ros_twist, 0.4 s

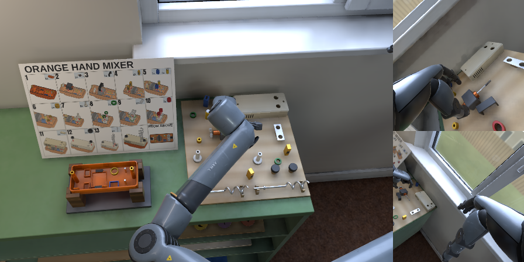R 421 -331 405, 0 0 -100, 100 0 0, 96, tips 17 -13 122, 29 106 123, 6 107 125, -18 107 121. L 618 18 92, 3 -2 -100, -88 47 -4, 37, tips 17 -10 124, 27 -83 125, 6 -44 75, -13 -40 67. Camera 104 381 1011, 48 -24 -84, -41 -91 4

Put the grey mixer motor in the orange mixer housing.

right_twist: {linear: {x: 0.000, y: 0.000, z: 0.000}, angular: {x: 0.00, y: 0.00, z: 0.00}}
right_gripper: {position: 0.096}
right_thumb: {thumb_x: 0.000, thumb_y: 0.000, thumb_z: 0.000}
right_index: {index_x: 0.000, index_y: 0.000, index_z: 0.000}
right_middle: {middle_x: 0.000, middle_y: 0.000, middle_z: 0.000}
right_ring: {ring_x: 0.000, ring_y: 0.000, ring_z: 0.000}
left_twist: {linear: {x: 0.009, y: -0.001, z: -0.030}, angular: {x: 0.00, y: 0.00, z: -0.03}}
left_gripper: {position: 0.037}
left_thumb: {thumb_x: 0.000, thumb_y: 0.000, thumb_z: 0.000}
left_index: {index_x: 0.000, index_y: 0.000, index_z: 0.000}
left_middle: {middle_x: 0.000, middle_y: 0.000, middle_z: 0.000}
left_ring: {ring_x: 0.000, ring_y: 0.000, ring_z: 0.000}
